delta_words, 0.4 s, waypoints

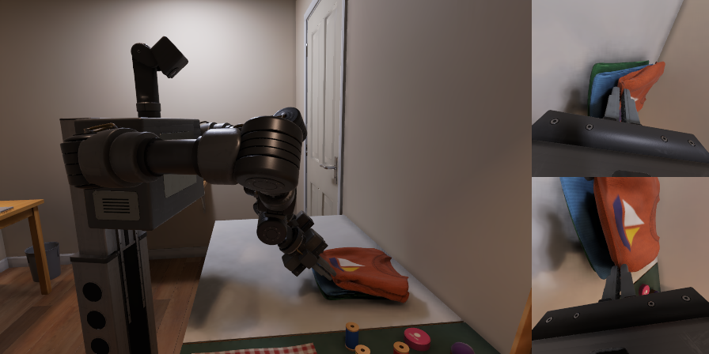R 157 389 707, 71 70 13, 70 -72 4, 4. L 150 389 844, 71 70 -7, 71 -71 3, 6. Base. Camera 468, 0 18 98, 100 2 0

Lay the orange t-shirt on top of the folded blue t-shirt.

R left 5 down 4 tipright 1 close 4 L left 6 down 5 tipright 1 open 2
